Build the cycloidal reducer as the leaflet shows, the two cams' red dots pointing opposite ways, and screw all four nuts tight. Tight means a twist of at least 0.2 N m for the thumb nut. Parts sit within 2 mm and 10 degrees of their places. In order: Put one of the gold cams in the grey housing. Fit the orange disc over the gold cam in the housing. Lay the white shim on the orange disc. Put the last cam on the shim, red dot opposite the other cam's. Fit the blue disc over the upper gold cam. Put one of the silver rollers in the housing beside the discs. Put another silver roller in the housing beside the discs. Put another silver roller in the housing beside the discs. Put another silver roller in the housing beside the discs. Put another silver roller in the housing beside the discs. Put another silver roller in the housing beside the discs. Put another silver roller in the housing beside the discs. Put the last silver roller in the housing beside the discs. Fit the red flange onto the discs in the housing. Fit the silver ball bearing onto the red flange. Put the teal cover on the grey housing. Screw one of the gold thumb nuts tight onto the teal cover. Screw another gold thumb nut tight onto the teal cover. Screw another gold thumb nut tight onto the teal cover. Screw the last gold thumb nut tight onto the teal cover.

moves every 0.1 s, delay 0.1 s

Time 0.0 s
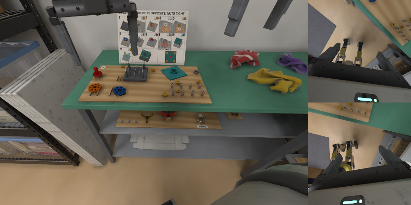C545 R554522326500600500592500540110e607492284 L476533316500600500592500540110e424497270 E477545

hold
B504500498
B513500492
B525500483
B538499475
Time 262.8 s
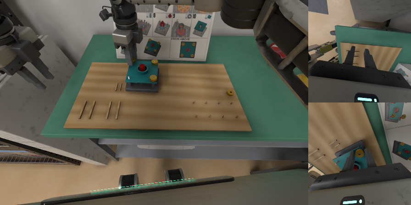C556 R478581350500600500524500597031e538516311 L422569311500600500513500599027e377518254 E494556

R500501500500444500500
R500501500500443500500
R501500500500443500500
R500500500500443500500
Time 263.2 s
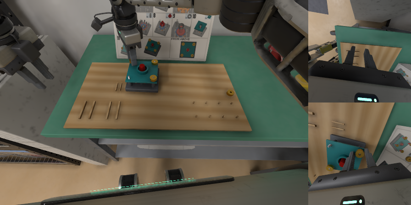C556 R479581350500600500448500585031e539518311 L422569311500600500513500599027e377518254 E494556

R500500500500443500500
R499500500500443500500
R500500501500443500500
R500500500500443500500
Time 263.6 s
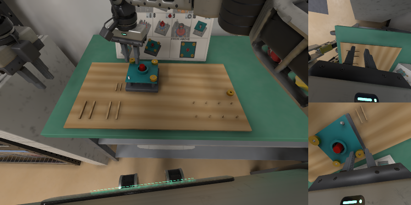C556 R478581350500600500404500529031e539519311 L422569311500600500513500599027e377518254 E494556

R500500500500443500500
R500500500501443500500
R500500500500443500500
R500500500500443500500
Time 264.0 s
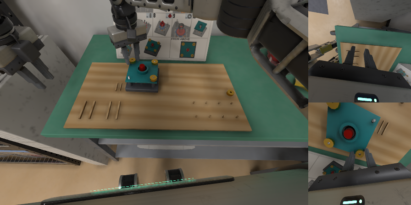C556 R479581351500600500415500448031e539521312 L422569311500600500513500599027e377518254 E494556

R500501500500443500500
R500500500500443500500
R500500500500443500500
R500500500500443500500
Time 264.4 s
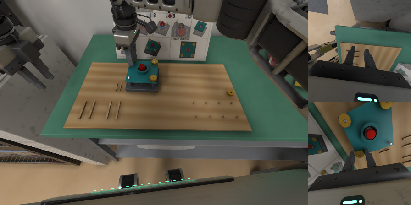C556 R479581350500600500492500400031e539522312 L422569311500600500513500599027e377518254 E494556

R500500500500443500500
R500500500500443500500
R500500500500443500500
R500500500499443500500
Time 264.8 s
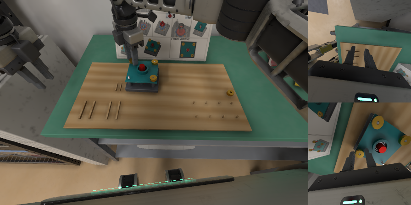C556 R479581351500600501561501420031e540523312 L422569311500600500513500599027e377518254 E494556

R500500500500443500500
R500500500500443500500
R500500500500444500500
R500500500500444500500
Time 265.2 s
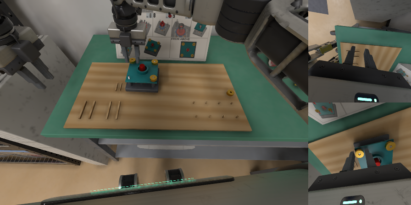C556 R479581350500600500600500492031e540523312 L422569311500600500513500599027e377518254 E494556

R500500500500443500500
R500500500500455500500
R500500500500477500500
R500500500500494500469
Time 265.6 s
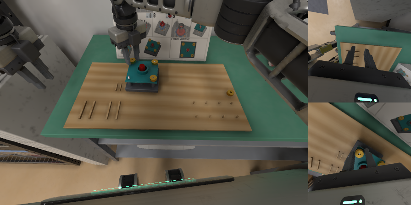C556 R479581351500600500570501571031e540524312 L422569311500600500513500599027e377518254 E494556

hold
hold
R500500500
R500500500500512500500
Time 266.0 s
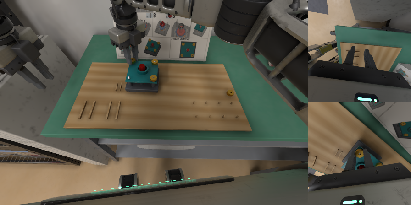C556 R479581350500600499566501575022e540524312 L422569311500600500513500599027e377518254 E494556

R500500500500535500500
R500500500500551500500e500495500
R500500500500556500500
R500500500500557499500
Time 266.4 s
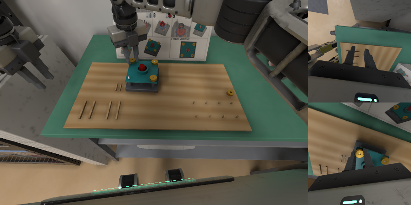C556 R479581350499600500592501540022e540523312 L422569311500600500513500599027e377518254 E494556

R500500500500557500500
R500500500500557500500
R500500500500557500500
R500500500500557500500
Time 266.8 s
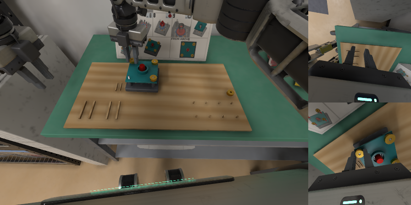C556 R478581350500600500591500459022e540522312 L422569311500600500513500599027e377518254 E494556

R500500500500557500500
R500500500500557500500
R500500500500557500500
R500500500500557500500
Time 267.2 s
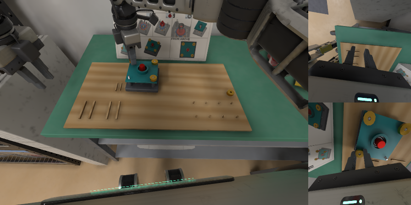C556 R478581350500600500531500405022e540522312 L422569311500600500513500599027e377518254 E494556

R500500500500557500500
R500500500500557500500
R500500500500557500500
R500500500500557500500
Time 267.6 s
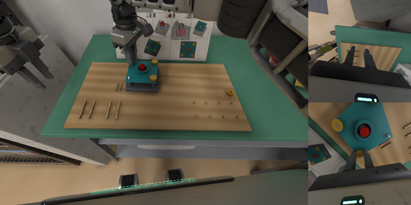C556 R478581350500600500450500413022e539521312 L422569311500600500513500599027e377518254 E494556

R500500500500557500500
R500500500500558500500e498494499
R500500500500558500500
R500500500500557500500
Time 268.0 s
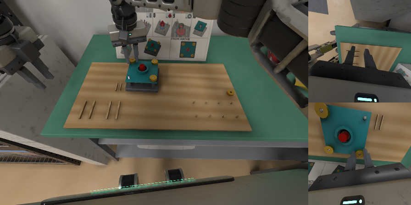C556 R478581351500600500402500480022e539519311 L422569311500600500513500599027e377518254 E494556

R500500500500557500500
R500500500500557500500
R500500500500557500500
R500500500500557500500
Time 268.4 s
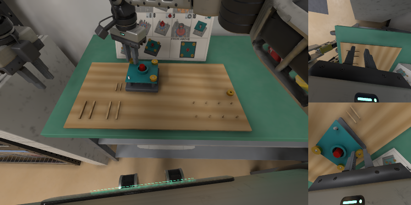C556 R479581350500600500419500559022e538518311 L422569311500600500513500599027e377518254 E494556

R500500500500557500500
R500500500500557500500
R500499500500557500500
R500499500500544500500
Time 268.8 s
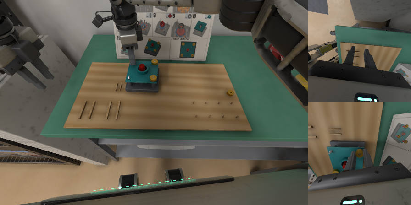C556 R479581350500600500480500598022e538517311 L422569311500600500513500599027e377518254 E494556

R500499500500522500500
hold
R500499500500501500500
hold
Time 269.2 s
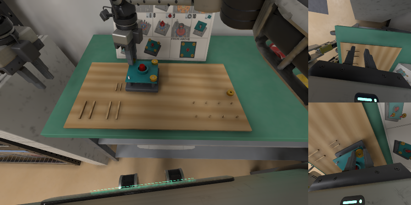C556 R479581350500600500530500595022e538516311 L422569311500600500513500599027e377518254 E494556

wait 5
R500498500500500500515
R500498500500500500509
R500499500500498500500
R500501500500481500500
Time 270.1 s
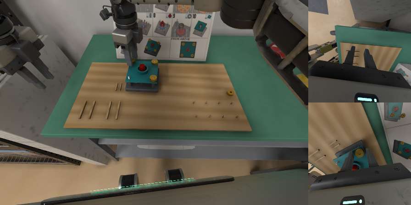C556 R479580350500600500530500595031e538516311 L422569311500600500513500599027e377518254 E494556

R500501500500459500500
R500501500500447500500
R500501500500444500500
R501501500500443500500
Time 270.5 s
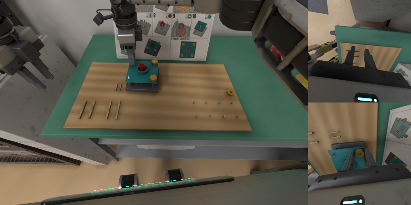C556 R478580351500600500481500598031e538517311 L422569311500600500513500599027e377518254 E494556

R501500500500443500500
R500500500500443500500
R500500500500443500500
R500500500500443500500
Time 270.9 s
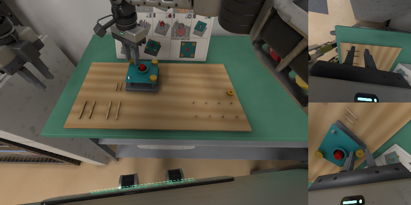C556 R479581350500600500421500561031e538519311 L422569311500600500513500599027e377518254 E494556

R500500500500443500500
R500500500500443500500
R500500500500443500500
R500500500500443500500
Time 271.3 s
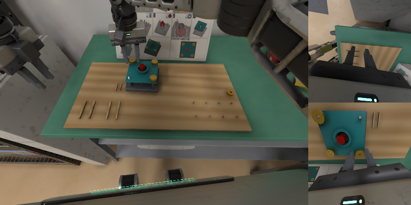C556 R479581350501600500404500471031e539520312 L422569311500600500513500599027e377518254 E494556

R500500500500443501500
R499500500500443501500
R500500500500443500500
R500500500500443500500
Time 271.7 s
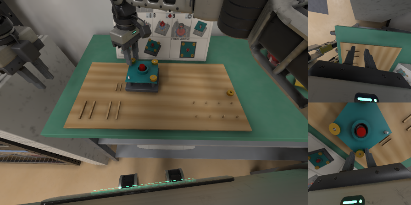C556 R479581350500600500448500415031e540521312 L422569311500600500513500599027e377518254 E494556

R500500500500443500500
R500500500500443500500
R500500500500443500500
R500500500500443500500
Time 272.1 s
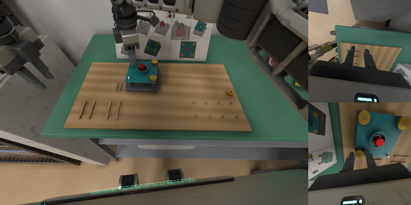C556 R479581350500600500529500404031e540522312 L422569311500600500513500599027e377518254 E494556

R500500500500443500500
R500500500500443500500
R500500500500443500500
R500500500500443500500
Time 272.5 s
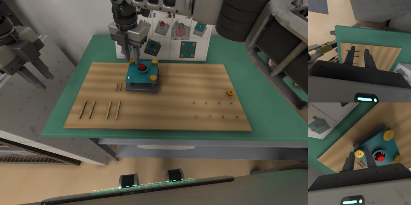C556 R479581350500600500594500467031e540523312 L422569311500600500513500599027e377518254 E494556

R500500500500445500500
R500500500500462500500
R500500500500484500469
hold
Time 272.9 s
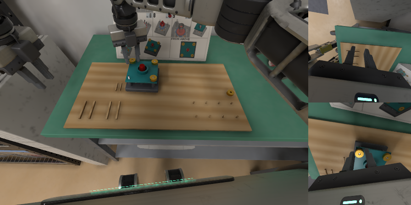C556 R479581350500600500592500539031e540524312 L422569311500600500513500599027e377518254 E494556

R500500500500500500500
R500500500
R500500500500502500500
R500500500500519500500
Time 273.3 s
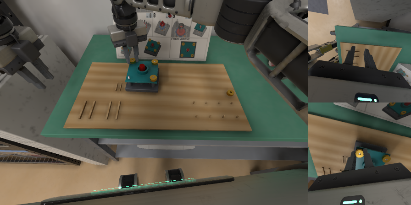C556 R479581350500600500591501541022e540524312 L422569311500600500513500599027e377518254 E494556

R500500500500541500500
R500500500500553500500e499494500
R500500500500556500500
R500500500500557500500
